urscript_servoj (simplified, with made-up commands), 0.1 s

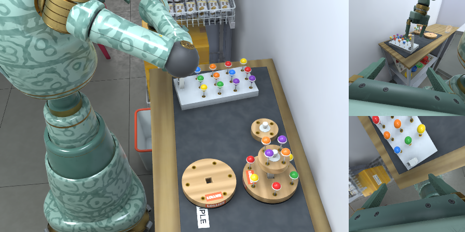R joints 62 50 -86 129 82 -99 -26, 354 -174 165, 20 5 -98, -68 -71 -18, 110. L joints 6 65 -42 124 124 -27 96, 316 133 198, 27 -90 -35, -96 -20 -22, 110. Torso joints 452. Base. Camera -205 -1184 1095, 33 59 -73, 84 -54 -6
right: servoj([1.0886, 0.8719, -1.4995, 2.2479, 1.4301, -1.7192, -0.4504])
right: rq_move(0)
left: servoj([0.0995, 1.1374, -0.7401, 2.1674, 2.1597, -0.4685, 1.6758])
left: rq_move(0)
set_torso([0.452])
set_base([0.000, 0.000, 0.0000])

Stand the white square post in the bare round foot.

right: servoj([1.1796, 0.8807, -1.5895, 2.2461, 1.4351, -1.8068, -0.5872])
left: servoj([0.0992, 1.1362, -0.7402, 2.1657, 2.1603, -0.4697, 1.6747])
